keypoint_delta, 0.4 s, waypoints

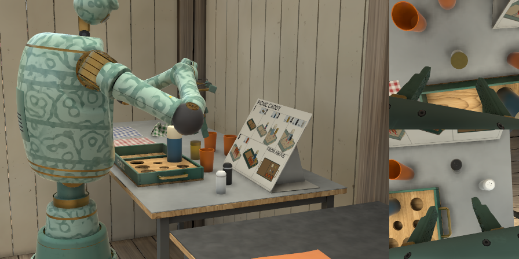R 20 360 1837, 26 95 16, 50 1 -87, 61. L -8 382 2253, 11 99 0, 4 0 -100, 80. Base. Camera 556, 0 19 98, 100 0 0

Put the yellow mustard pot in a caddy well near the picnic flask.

R523553428534490505520489498 L527539489473500503475501494 B500500500
